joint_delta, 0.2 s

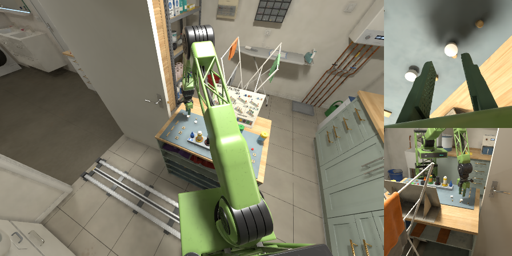R joints -6 58 97 0 26 80, 902 96 916, -1 0 -100, 96 27 -1, 38. Torso joints 842. Base. Head -8 50. Camera 17 184 1759, 64 -9 -77, -14 -99 0

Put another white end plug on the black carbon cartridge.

R499515491496490513500 B500500500 E501500
